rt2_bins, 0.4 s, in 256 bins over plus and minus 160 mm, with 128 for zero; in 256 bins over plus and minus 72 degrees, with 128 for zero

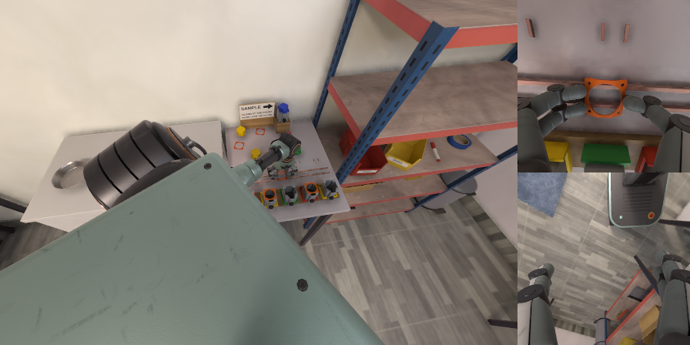R 182 -255 99, 0 0 -100, 0 100 0, 126, tips 0 -75 146, 12 74 147, -12 74 147. L 483 363 9, -2 1 -100, 87 -50 -2, 41, tips 0 31 130, 12 -27 130, -12 -27 130. Base. Head 51 57. Camera 95 55 795, 34 42 -84, 78 -63 0

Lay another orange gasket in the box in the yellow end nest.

0 128 128 128 128 128 128 0 128 128 128 128 128 128 128 128 128 132 120 155 128 128 128 190 128 128 128 128 128 128 128 129 127 128 128 128 128 128
